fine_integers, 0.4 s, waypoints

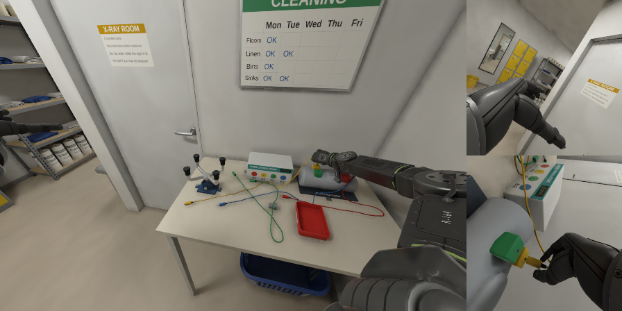R 502 -733 150, 40 -73 -55, 88 48 0, 9, tips 13 24 105, 13 55 105, 5 36 61, -9 33 55, -18 32 50. L 578 174 494, 86 -48 -18, -51 -83 -23, 81, tips 13 10 103, 18 -89 104, 3 -89 105, -11 -90 102, -24 -88 86. Base. Head -28 33. Camera 132 -43 604, 74 -39 -55, -47 -88 0
50200,-73301,14997,11376,19102,-6076,884,1284,2362,10487,1285,5458,10542,529,3554,6124,-853,3335,5496,-1819,3236,4970,57846,17410,49363,21308,-8307,18863,8060,1267,1031,10331,1773,-8901,10427,333,-8950,10526,-1054,-9011,10209,-2362,-8788,8574,0,0,0,-4876,5753

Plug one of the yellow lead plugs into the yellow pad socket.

49970,-72961,15154,11359,19093,-6122,905,1271,2376,10486,1285,5552,10541,513,3548,6146,-857,3340,5490,-1793,3237,4972,57857,17402,49352,21307,-8299,18859,8060,1267,1031,10331,1773,-8901,10426,333,-8950,10526,-1054,-9012,10209,-2362,-8788,8574,-3,-3,-1,-4854,5776
